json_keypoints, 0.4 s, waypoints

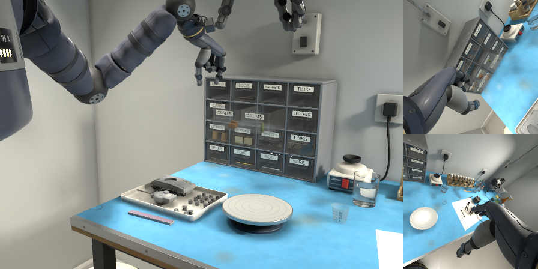R 477 87 426, 0 0 -100, 100 0 0, 96, tips 15 -12 123, 21 106 124, 4 106 125, -13 107 122, -28 104 102. L 490 501 303, -6 26 -96, -91 -41 -5, 25, tips 15 -19 124, 15 -75 125, 6 -44 74, -10 -40 66, -21 -39 60. Camera 267 -512 376, 19 96 -21, 98 -20 1
{"right": {"points": [476.7, 87.0, 545.8, 418.6, 87.1, 425.9, 534.6, 87.0, 425.8], "thumb": [14.9, -12.0, 123.1], "index": [21.1, 105.6, 124.2], "middle": [3.9, 106.3, 125.3], "ring": [-12.6, 106.7, 121.6], "little": [-28.2, 104.3, 102.2]}, "left": {"points": [497.5, 469.9, 418.5, 469.2, 491.5, 301.8, 510.3, 509.9, 303.9], "thumb": [14.6, -19.0, 124.3], "index": [15.2, -74.5, 125.3], "middle": [6.3, -43.6, 74.2], "ring": [-9.9, -39.8, 65.9], "little": [-21.1, -38.9, 59.7]}}

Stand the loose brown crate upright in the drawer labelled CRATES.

{"done": true}
